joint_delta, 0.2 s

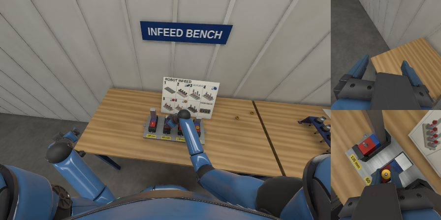R joints -13 12 90 20 -79 -41, 561 -28 85, 28 41 -87, 82 -58 0, 27. L joints 43 -10 138 0 -75 4, 393 508 265, 58 55 -60, 71 -70 5, 94. Torso joints 783. Base. Camera 105 -2 851, 61 -2 -80, -3 -100 0

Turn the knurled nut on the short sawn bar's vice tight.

R445466543369557785473 L500500500500500500500 B500500500
